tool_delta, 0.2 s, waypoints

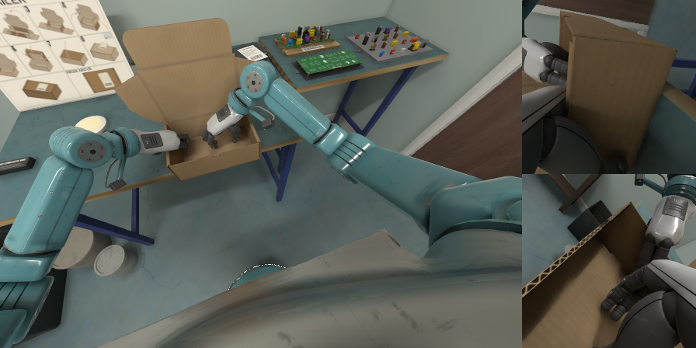R -113 420 363, -7 98 16, -95 -2 -31, 45, tips 15 17 125, 21 78 126, 4 76 125. L -263 413 345, -18 78 60, -95 3 -32, 14, tips 15 -35 123, 22 -65 124, 5 -63 124. Base. Camera 1219, 0 86 51, 100 0 0

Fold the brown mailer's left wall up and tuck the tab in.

R502497512501501500501t503499500i500499500m500499500 L498502503501499499486t502480492i499514495m500511496 B500500500
